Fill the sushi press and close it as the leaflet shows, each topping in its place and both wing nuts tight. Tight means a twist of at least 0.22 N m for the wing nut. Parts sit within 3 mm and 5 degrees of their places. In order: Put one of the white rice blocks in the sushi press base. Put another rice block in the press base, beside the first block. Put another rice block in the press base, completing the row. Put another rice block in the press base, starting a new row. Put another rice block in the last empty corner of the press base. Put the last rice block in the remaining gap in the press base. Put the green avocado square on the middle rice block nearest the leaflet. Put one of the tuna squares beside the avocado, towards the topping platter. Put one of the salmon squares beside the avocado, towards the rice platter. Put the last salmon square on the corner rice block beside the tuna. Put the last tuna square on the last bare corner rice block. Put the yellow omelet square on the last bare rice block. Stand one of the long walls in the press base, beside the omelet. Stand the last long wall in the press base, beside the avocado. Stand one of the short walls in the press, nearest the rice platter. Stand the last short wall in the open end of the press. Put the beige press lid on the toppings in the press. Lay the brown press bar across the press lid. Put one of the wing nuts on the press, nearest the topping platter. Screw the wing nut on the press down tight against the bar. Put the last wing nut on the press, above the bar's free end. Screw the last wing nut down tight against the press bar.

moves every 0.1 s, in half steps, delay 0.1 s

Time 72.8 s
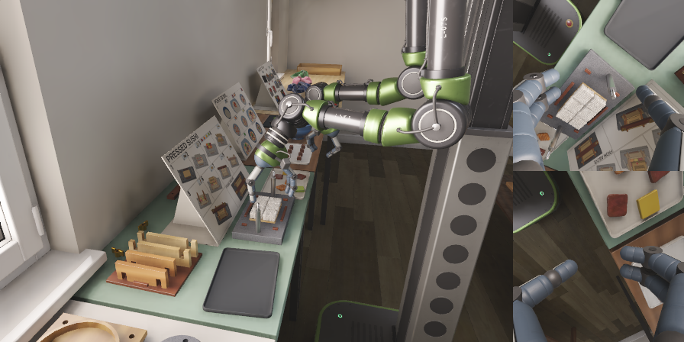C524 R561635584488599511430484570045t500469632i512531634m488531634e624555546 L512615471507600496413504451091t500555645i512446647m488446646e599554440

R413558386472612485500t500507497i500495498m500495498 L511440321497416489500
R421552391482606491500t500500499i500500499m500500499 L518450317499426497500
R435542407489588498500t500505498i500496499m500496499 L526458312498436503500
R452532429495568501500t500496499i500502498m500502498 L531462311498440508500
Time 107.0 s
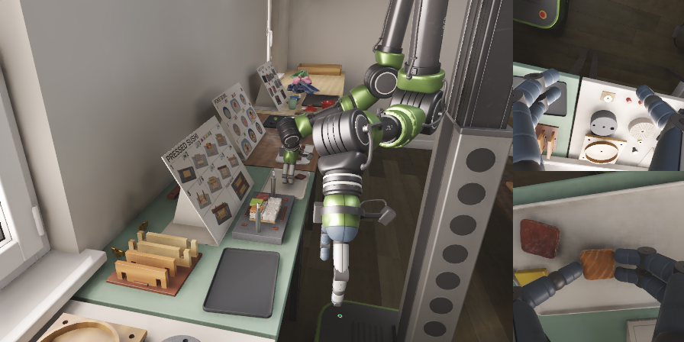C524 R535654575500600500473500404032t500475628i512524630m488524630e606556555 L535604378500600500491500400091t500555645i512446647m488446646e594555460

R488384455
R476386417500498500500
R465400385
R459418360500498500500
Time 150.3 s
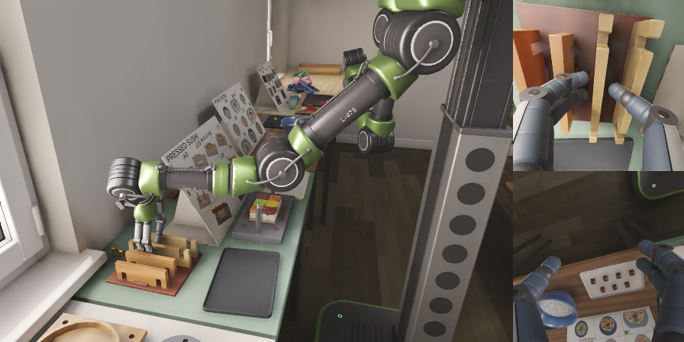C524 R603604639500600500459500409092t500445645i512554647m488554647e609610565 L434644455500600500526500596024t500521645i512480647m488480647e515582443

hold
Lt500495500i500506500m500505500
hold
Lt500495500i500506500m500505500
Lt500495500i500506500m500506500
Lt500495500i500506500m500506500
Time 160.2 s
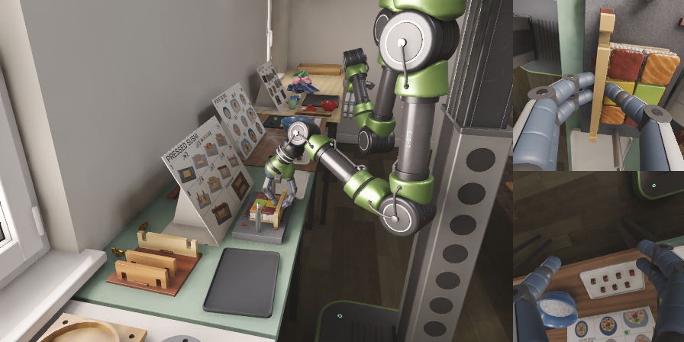C524 R603604639500600500459500409092t500445645i512554647m488554647e609610565 L521640505504600500403504522011t500515645i512487647m488486647e590610440

Lt500505500i500495500m500496500
Lt500503500
Lt500501500m500498500
hold
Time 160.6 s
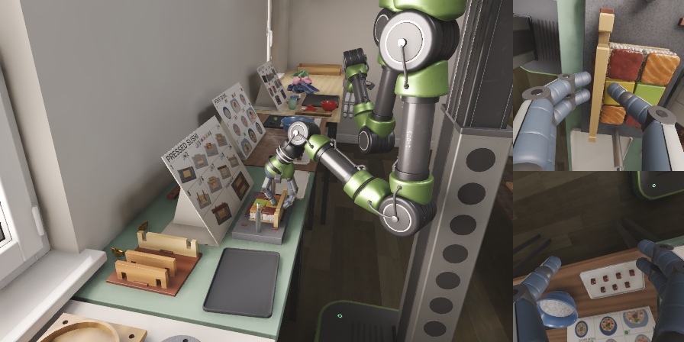C524 R603604639500600500459500409092t500445645i512554647m488554647e609610565 L521640505504600500403504522020t500519645i512482647m488482647e590610440

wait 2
L501496498
L501482498
L501466498500496500500
L498462496500478500500
L493466496498456499500
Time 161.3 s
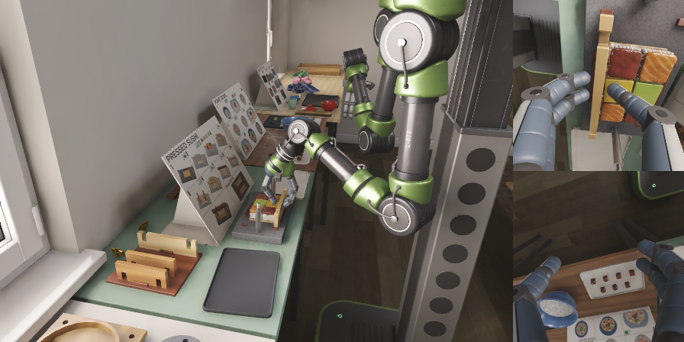C524 R603604639500600500459500409092t500445645i512554647m488554647e609610565 L521637505504600500402504521020t500519645i512482647m488482647e589610441

L486468492497428498500
L481466486496408495500
L473464479502394497500
L468464471511388502500
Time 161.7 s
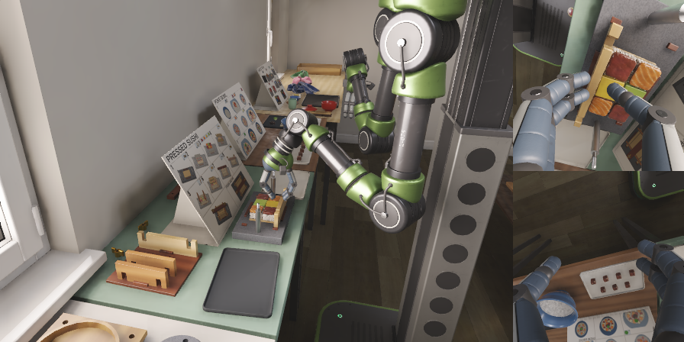C524 R603604639500600500459500409092t500445645i512554647m488554647e609610565 L518632503506600501402506483020t500519645i512482647m488482647e583611448

L466466463525388508500
L463468456538390518500
L460470450548394525500
L458470446553394528500
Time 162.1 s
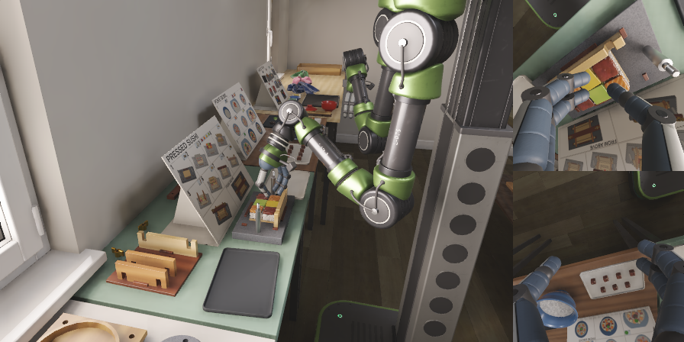C524 R603604639500600500459500409092t500445645i512554647m488554647e609610565 L512626498495598517429509430020t500519645i512482647m488482647e583611448

L454472441556394527500
L449474438557394525500
L444478438558394524500
L441484438559396519500
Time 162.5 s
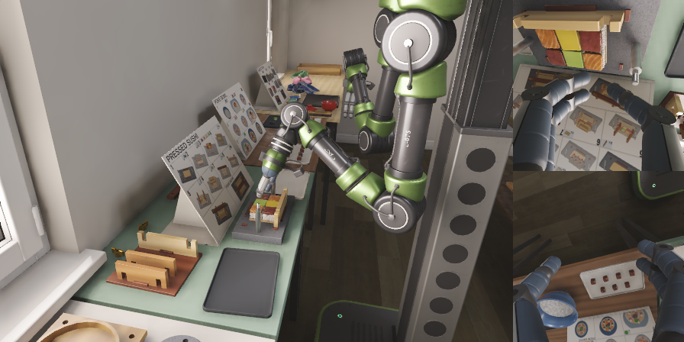C524 R603604639500600500459500409092t500445645i512554647m488554647e609610565 L504622490466587535476528407020t500519645i512482647m488482647e590610443

L437490438558396517500
L430496438557396511500
L424502437555398506500
L418510438556400501500
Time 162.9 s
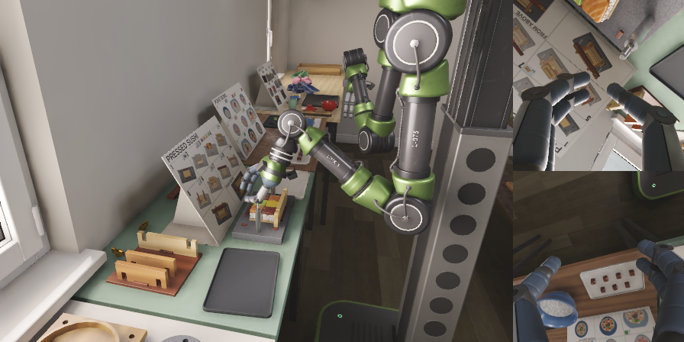C524 R603604639500600500459500409092t500445645i512554647m488554647e609610565 L493620481439572533523556421020t500519645i512482647m488482647e592610444

L413516440555402498500
L408522439557404495500
L405524440556406492500
L404526439557406488500
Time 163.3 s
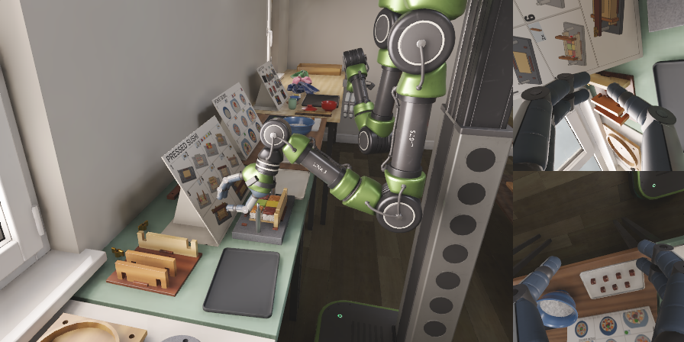C524 R603604639500600500459500409092t500445645i512554647m488554647e609610565 L478623471426565517556574463020t500519645i512482647m488482647e584611448

L403526441558408482500
L403526443560408475500
L403524452559410468500
L404522462559410461500
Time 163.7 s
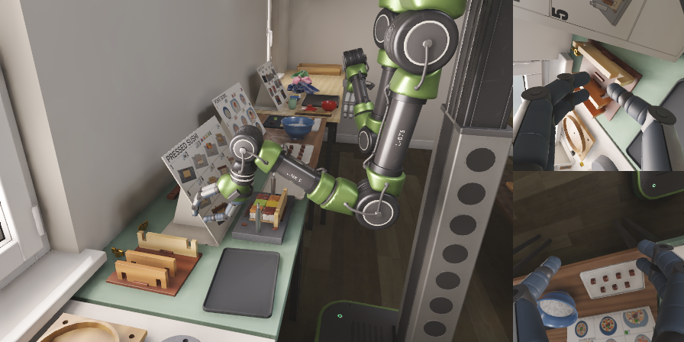C524 R603604639500600500459500409092t500445645i512554647m488554647e609610565 L462627462428570500568570520020t500519645i512482647m488482647e567609449

L407518480560410452500
L410516497558410444500
L417514517555410440500
L422514532549412436500
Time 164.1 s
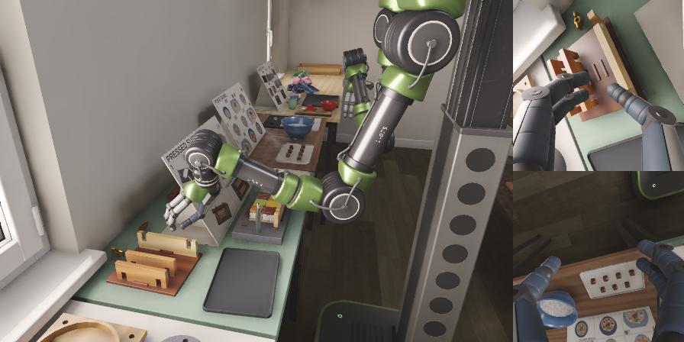C524 R603604639500600500459500409092t500445645i512554647m488554647e609610565 L448632459450587495559538571020t500519645i512482647m488482647e544602448

L434512539535422428500
L449508537521438424500
L470504526510460441500
L488502516
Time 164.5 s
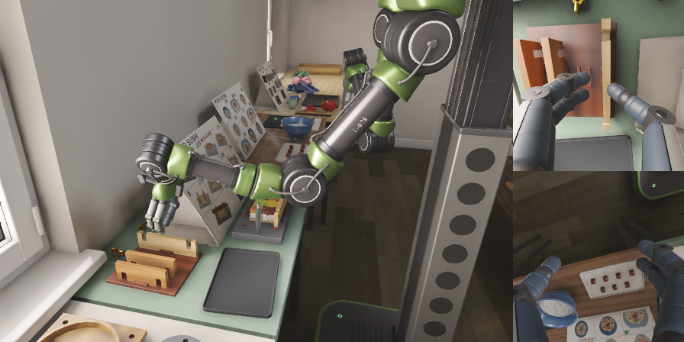C524 R603604639500600500459500409092t500445645i512554647m488554647e609610565 L438634464489599499532504595020t500519645i512482647m488482647e522588448

L499502506502492485500
hold
hold
hold
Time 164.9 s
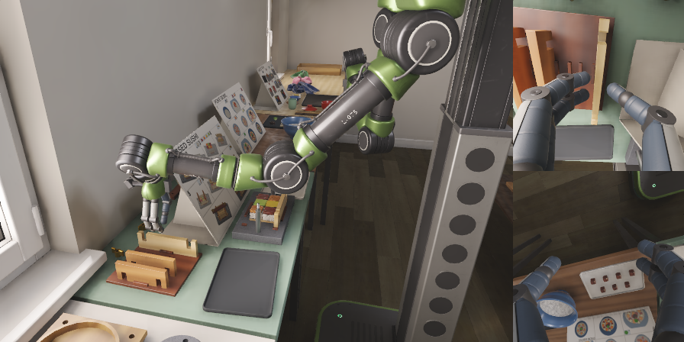C524 R603604639500600500459500409092t500445645i512554647m488554647e609610565 L437635466500600500526500596020t500519645i512482647m488482647e519585448

hold
L503520499t500502501i500498500m500498500
L505540499
L507554500t500502500
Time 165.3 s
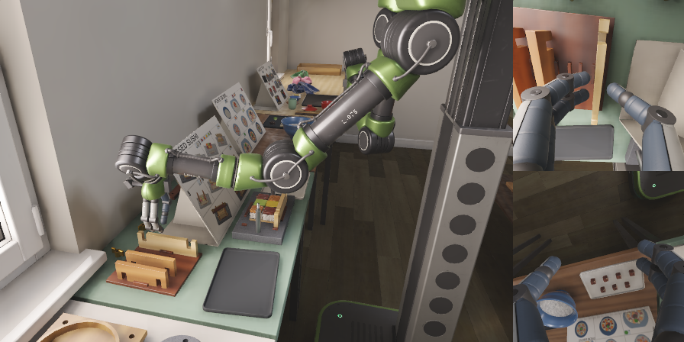C524 R603604639500600500459500409092t500445645i512554647m488554647e609610565 L437636466500600500527500596021t500520646i512481647m488481647e519585448

L505552499
L503538499
hold
hold
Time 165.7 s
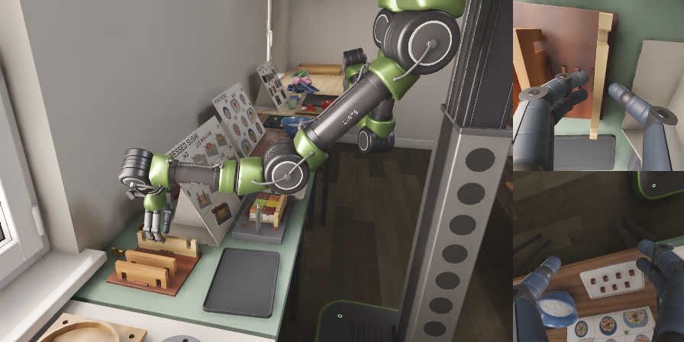C524 R603604639500600500459500409092t500445645i512554647m488554647e609610565 L437644466500600500527500596024t500521645i512480647m488480647e519585448

hold
hold
Lt500496500i500505500m500505500
Lt500495500i500506500m500506500
Lt500495500i500506500m500506500
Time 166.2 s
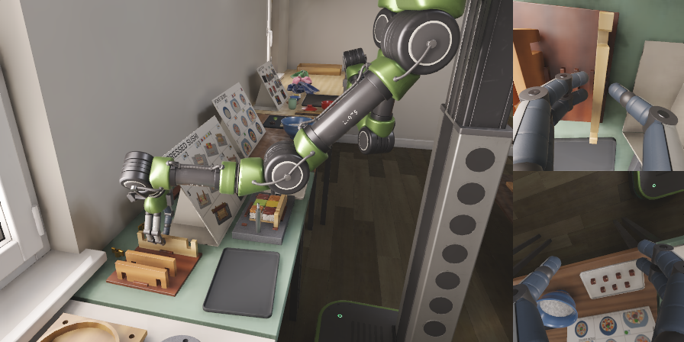C524 R603604639500600500459500409092t500445645i512554647m488554647e609610565 L437645466500600500527500596020t500519645i512482647m488482647e519586448

L503498499t500495500i500506499m500506499
Lt500495500i500506499m500506499
Lt500495500i500506500m500506500
Lt500499500i500501500m500501500
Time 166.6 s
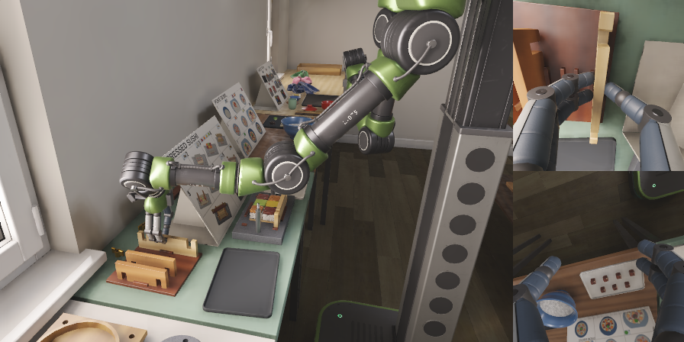C524 R603604639500600500459500409092t500445645i512554647m488554647e609610565 L437645466500600500527500596009t500514646i512488647m488488647e519586448

Lt500492496i500505497m500505497
Lt500485493i500511495m500510495
Lt500481490i500515493m500515493
L501494498
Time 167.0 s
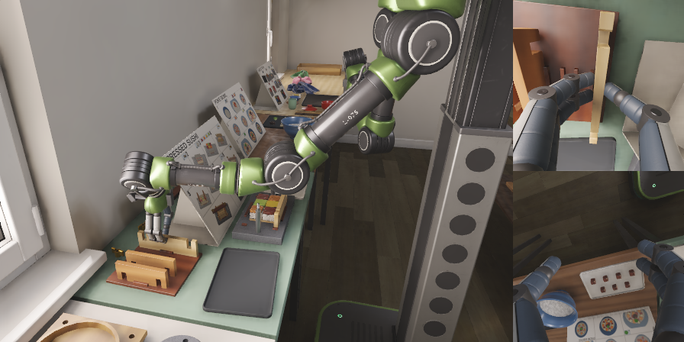C524 R603604639500600500459500409092t500445645i512554647m488554647e609610565 L437645466500600500527500596007t500513645i512488646m488488646e519586448

L503476499t500483492
L504454498499500502500
L515434483494502513500
L530420467489506526500
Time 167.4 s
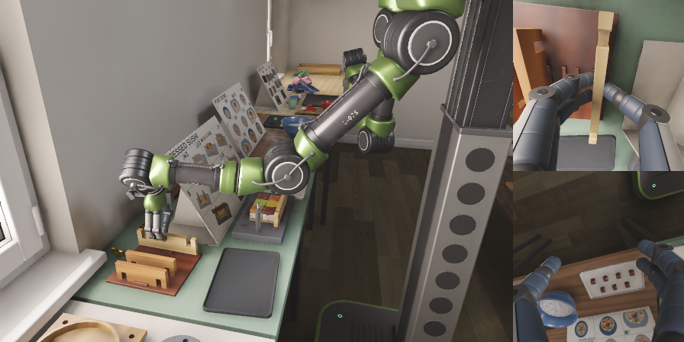C524 R603604639500600500459500409092t500445645i512554647m488554647e609610565 L437641465499600500527501596006t500512644i512488646m488488646e521587448

L547408449483508543500
L556396438477510556500
L570386435472514569500
L582376435465524580500
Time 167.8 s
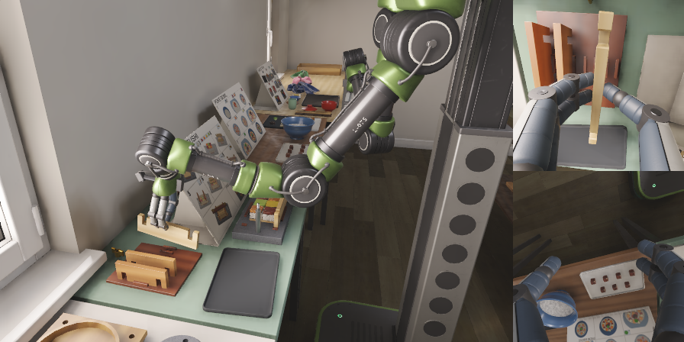C524 R603604639500600500459500409092t500445645i512554647m488554647e609610565 L443626458475596491529516594006t500512644i512488646m488488646e537598447

L592386453458540580500
L597410484453560572500
L595444518447576559500
L588472544444586546500
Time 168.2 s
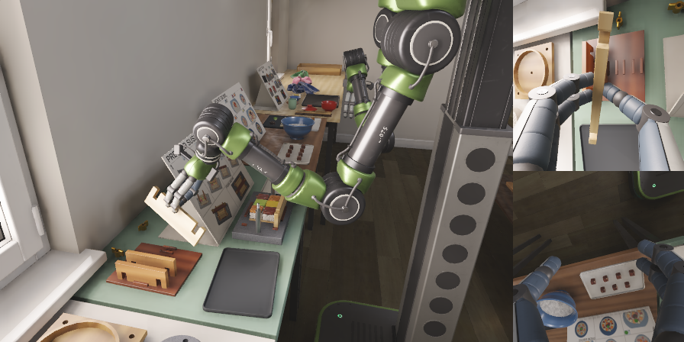C524 R603604639500600500459500409092t500445645i512554647m488554647e609610565 L456609451435574484536549579006t500512644i512488646m488488646e561608448

L580494561441590535500
L577506570439588526500
L573512575438588521500
L572514577438586516500
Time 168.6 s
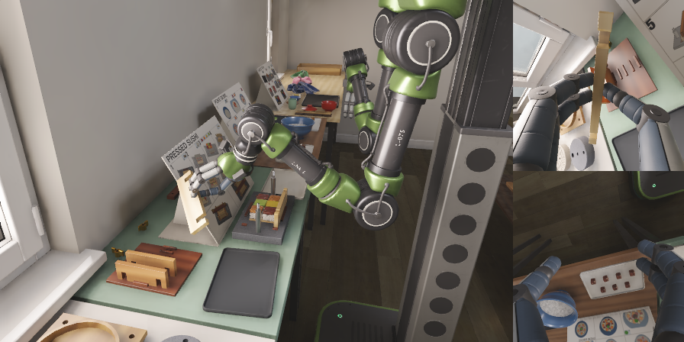C524 R603604639500600500459500409092t500445645i512554647m488554647e609610565 L468607461417556499552577536006t500512644i512488646m488488646e578610448

L571514576439584512500
L571512576437584511500
L569514575438584509500
L567512574436584508500
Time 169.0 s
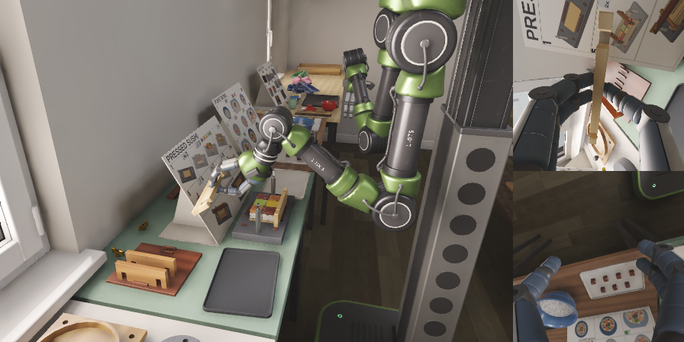C524 R603604639500600500459500409092t500445645i512554647m488554647e609610565 L479609474418553520551585483006t500512644i512488646m488488646e587610446

L559512571436586505500
L553510567434586504500
L542508561432586503500t500485493i500516493m500516493
L535506554432588503500
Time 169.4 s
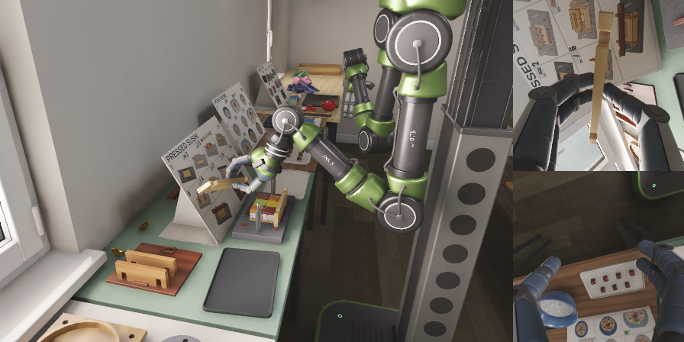C524 R603604639500600500459500409092t500445645i512554647m488554647e609610565 L488612486429561536528571435006t500512644i512488646m488488646e588610445

L528506550430590499500
L520504545429590494500
L513504541426590487500
L508502537424592482500
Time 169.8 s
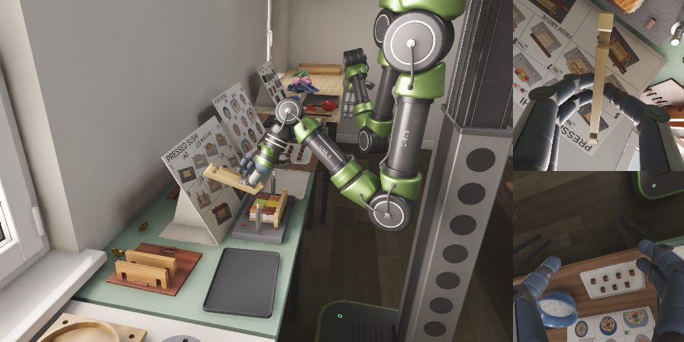C524 R603604639500600500459500409092t500445645i512554647m488554647e609610565 L493613495449577539489540409006t500512644i512489646m488489646e581610449

L504504535422594478500
L501504533424594475500
L500508531430596473500
L500512531436600470500
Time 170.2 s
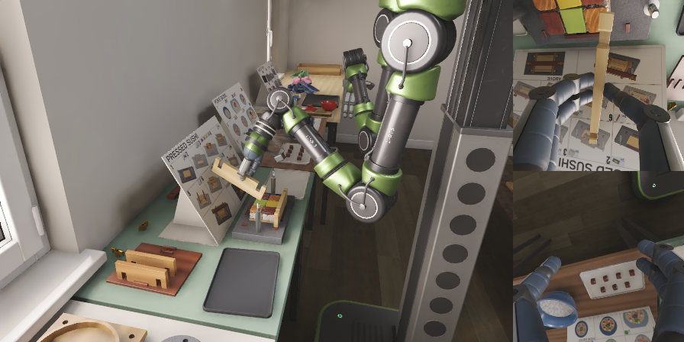C524 R603604639500600500459500409092t500445645i512554647m488554647e609610565 L494615500476595522445506417006t500512644i512489646m488489646e570609459

L503520530449604476500
L506528529464608485500
L510538530482610491500
L513546529491610492500
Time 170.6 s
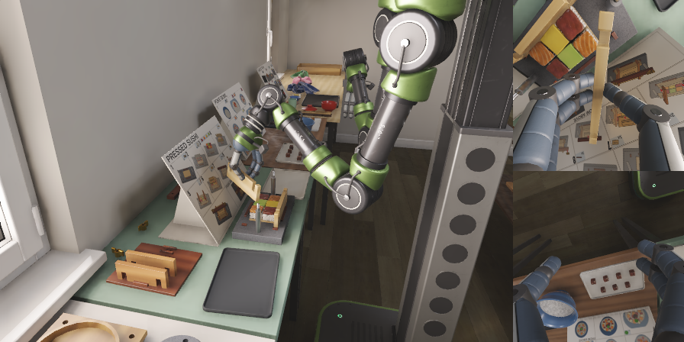C524 R603604639500600500459500409092t500445645i512554647m488554647e609610565 L494618505496600502409497460006t500512644i512489646m488489646e568608461

L512550526496602491500
L511550523499586490500
R501498498 L509542515500562493500
L506532509500536496500
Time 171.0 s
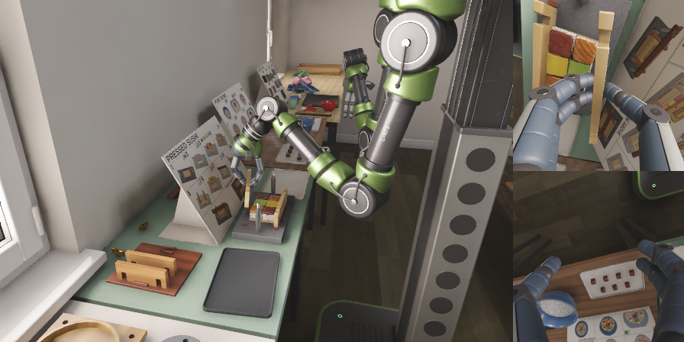C524 R603604639500600500459500409092t500445645i512554647m488554647e609610565 L496626510502600499401502512006t500512644i512489646m488489646e571609458

L505522503
L503514499
L504508498
L501504498
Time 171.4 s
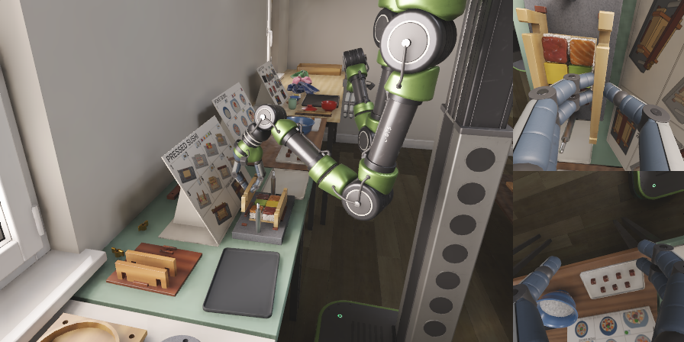C524 R603604639500600500459500409092t500445645i512554647m488554647e609610565 L497630511503600499403504523006t500512644i512489646m488489646e572609457

hold
L501500498
hold
hold
L502508497500500496500
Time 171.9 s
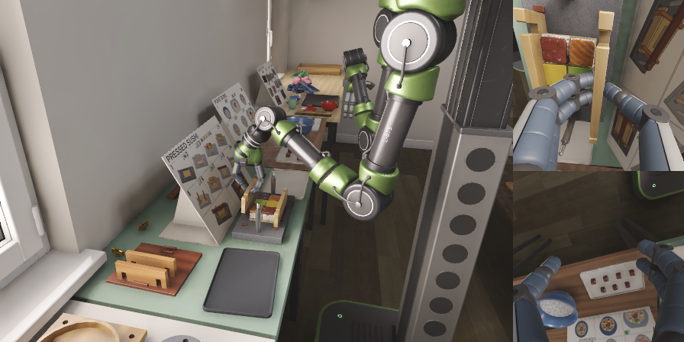C524 R603604639500600500459500409092t500445645i512554647m488554647e609610565 L497630511503600499403504523006t500512644i512489646m488489646e572609457

L502518497501500494500
L502528497
L505530496502500497500
L506528494504500498500
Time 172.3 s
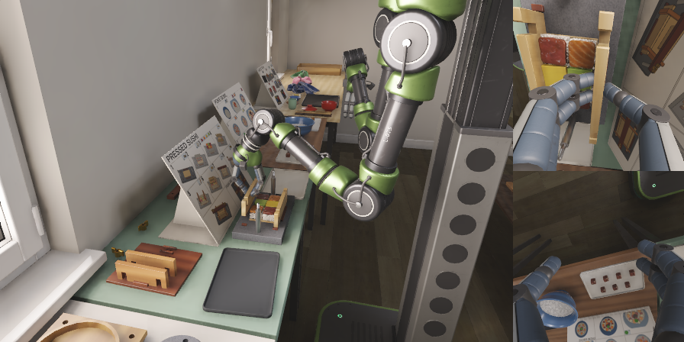C524 R603604639500600500459500409092t500445645i512554647m488554647e609610565 L497634510506600499403506523006t500512644i512489646m488489646e573610456

L508524495
hold
L504508498
hold
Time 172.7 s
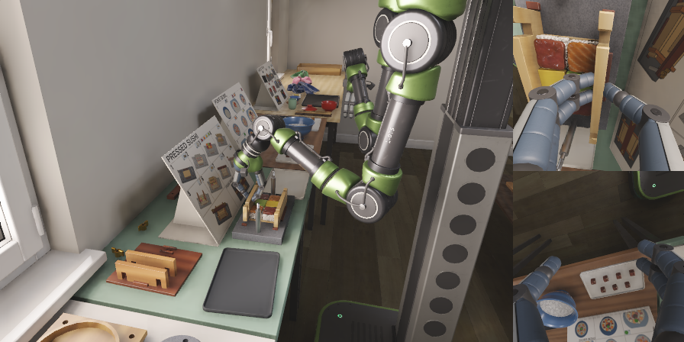C524 R603604639500600500459500409092t500445645i512554647m488554647e609610565 L498637510507600501403507523006t500512644i512489646m488489646e574610455

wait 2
L501500498
L502502501t500485494i500516492m500516492
L502504501
L503506499
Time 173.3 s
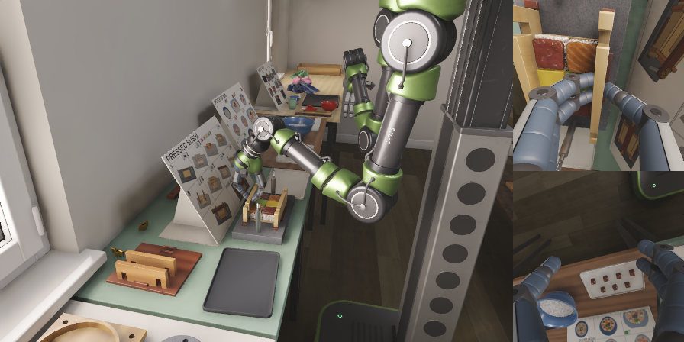C524 R603604639500600500459500409092t500445645i512554647m488554647e609610565 L498638510507600501403506523006t500512645i512489646m488489646e574610455

L501506498
L500506496
L500504493
hold
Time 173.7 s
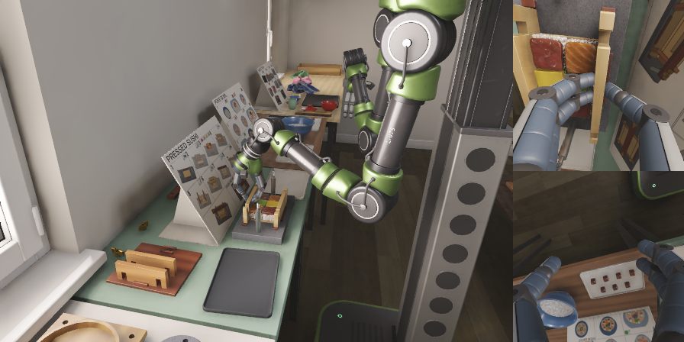C524 R603604639500600500459500409092t500445645i512554647m488554647e609610565 L497639510507600501403506523006t500513645i512489646m488489646e575610455

L500502496
hold
L501504498497502501500
L503506499
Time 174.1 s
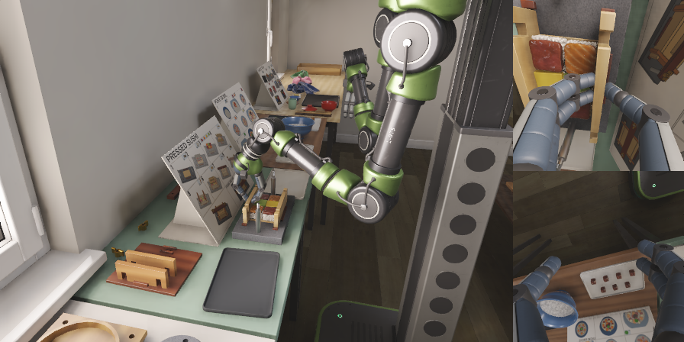C524 R603604639500600500459500409092t500445645i512554647m488554647e609610565 L497639510507600501403506523006t500513645i512490646m488489646e575610455

L503504499496500500500
L503504499497500501500
hold
hold
